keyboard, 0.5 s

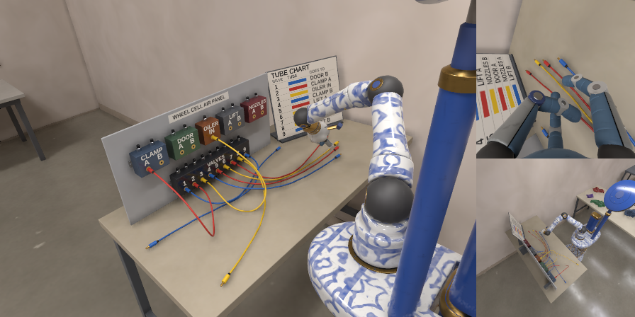R 325 692 1253, 50 70 50, -50 71 -49, 31, tips 0 28 102, 18 10 146, -19 10 147. Base. Camera 814, -5 51 86, 100 9 0

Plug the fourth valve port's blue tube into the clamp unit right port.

> d25 f66 w20 e3 x1
